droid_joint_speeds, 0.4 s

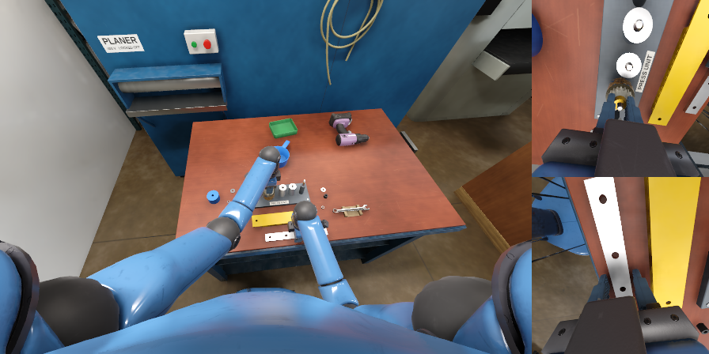R joints -16 -7 105 0 -98 -81, 382 -133 16, 0 0 -100, 99 11 0, 43. L joints -25 32 64 0 -96 -58, 572 -15 80, 0 0 -100, -99 -11 0, 21. Torso joints 830. Base. Head 0 55. Camera 102 0 845, 57 0 -82, 0 -100 0

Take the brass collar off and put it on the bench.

[0.00, 0.00, 0.00, 0.00, 0.00, 0.00, 0.54, 0.00, 0.01, 0.18, 0.00, -0.18, 0.00, 1.00, 0.000, 0.000, 0.000, 0.000, 0.00, 0.00]
